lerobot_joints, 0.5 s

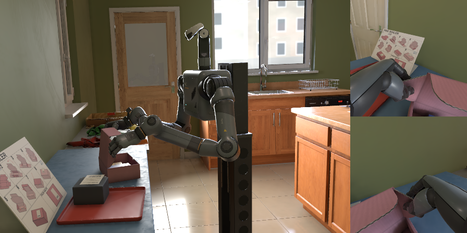R joints -3 20 -28 122 -22 -59 100, 567 -138 965, 58 50 -64, 70 -71 9, 0, tips 17 39 123, 24 53 125, 6 52 123, -13 50 121. L joints 1 33 -31 125 -10 -58 102, 559 131 964, 48 -56 -67, -80 -59 -8, 0, tips 16 -38 123, 24 -51 123, 6 -53 125, -13 -56 121. Torso joints 680. Base. Camera 719 1641 1351, -29 -94 -16, -95 30 -4
{"right_j1.pos": -2.6, "right_j2.pos": 19.5, "right_j3.pos": -28.2, "right_j4.pos": 122.2, "right_j5.pos": -21.7, "right_j6.pos": -59.1, "right_j7.pos": 100.4, "right_grip.pos": 0, "right_thumb_x.pos": 16.8, "right_thumb_y.pos": 39.2, "right_thumb_z.pos": 123.1, "right_index_x.pos": 24.0, "right_index_y.pos": 53.1, "right_index_z.pos": 124.8, "right_middle_x.pos": 5.6, "right_middle_y.pos": 52.5, "right_middle_z.pos": 123.0, "right_ring_x.pos": -12.8, "right_ring_y.pos": 50.1, "right_ring_z.pos": 121.0, "left_j1.pos": 0.6, "left_j2.pos": 33.0, "left_j3.pos": -30.8, "left_j4.pos": 125.4, "left_j5.pos": -9.6, "left_j6.pos": -57.8, "left_j7.pos": 101.7, "left_grip.pos": 0, "left_thumb_x.pos": 16.2, "left_thumb_y.pos": -38.0, "left_thumb_z.pos": 123.0, "left_index_x.pos": 23.8, "left_index_y.pos": -50.6, "left_index_z.pos": 123.0, "left_middle_x.pos": 5.6, "left_middle_y.pos": -53.1, "left_middle_z.pos": 125.0, "left_ring_x.pos": -13.4, "left_ring_y.pos": -55.9, "left_ring_z.pos": 121.3, "t1.pos": 679.5, "forward.pos": 0.0, "left.pos": 0.0, "turn_left.pos": 0.0}

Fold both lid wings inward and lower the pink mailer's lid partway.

{"right_j1.pos": -2.2, "right_j2.pos": 18.8, "right_j3.pos": -28.6, "right_j4.pos": 122.6, "right_j5.pos": -21.7, "right_j6.pos": -62.0, "right_j7.pos": 100.2, "right_grip.pos": 0, "right_thumb_x.pos": 21.0, "right_thumb_y.pos": 70.3, "right_thumb_z.pos": 107.4, "right_index_x.pos": 22.1, "right_index_y.pos": 33.3, "right_index_z.pos": 114.9, "right_middle_x.pos": 5.6, "right_middle_y.pos": 46.1, "right_middle_z.pos": 119.5, "right_ring_x.pos": -12.4, "right_ring_y.pos": 44.2, "right_ring_z.pos": 118.1, "left_j1.pos": 1.2, "left_j2.pos": 19.3, "left_j3.pos": -37.5, "left_j4.pos": 122.1, "left_j5.pos": -31.6, "left_j6.pos": -75.9, "left_j7.pos": 114.7, "left_grip.pos": 0, "left_thumb_x.pos": 21.6, "left_thumb_y.pos": -68.5, "left_thumb_z.pos": 108.3, "left_index_x.pos": 22.8, "left_index_y.pos": -38.4, "left_index_z.pos": 117.0, "left_middle_x.pos": 5.6, "left_middle_y.pos": -42.5, "left_middle_z.pos": 119.4, "left_ring_x.pos": -12.9, "left_ring_y.pos": -50.0, "left_ring_z.pos": 118.9, "t1.pos": 678.8, "forward.pos": 0.0, "left.pos": 0.0, "turn_left.pos": 0.0}
